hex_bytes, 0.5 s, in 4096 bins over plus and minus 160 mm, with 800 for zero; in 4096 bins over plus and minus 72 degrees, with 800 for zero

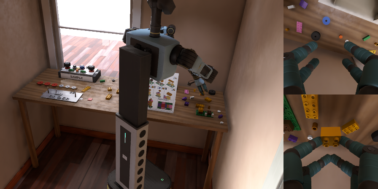R 536 987 1771, 53 85 -6, 11 1 99, 25, tips 18 -20 130, 19 21 131, -19 5 126, -19 -5 126. L 246 780 1932, 0 100 0, -99 0 -11, 47, tips 19 31 131, 19 -32 131, -19 -31 131, -19 31 131. Base. Camera 1904, 2 50 86, 100 -5 0

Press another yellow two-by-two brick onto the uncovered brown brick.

77E635871810800816EA68028737B380077275980077377480088D7747FA80380280080080093A800800800800800800800800800800800800800800800
